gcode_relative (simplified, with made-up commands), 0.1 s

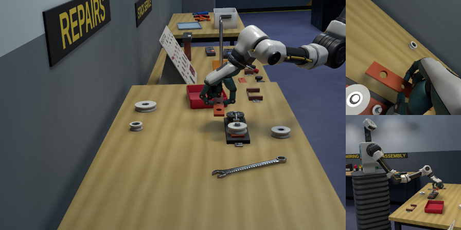R 549 -396 76, 0 0 -100, 70 -71 0, 14, tips 17 26 107, 17 66 108, 7 45 63, -10 42 56, -22 42 51. Base. Camera 1541 541 534, -62 -71 -33, -75 66 -4

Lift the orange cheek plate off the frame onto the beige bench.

G91 G1 X6.9 Y-13.9 Z-1.6 A0.0 B0.0 C0.0 S0.5
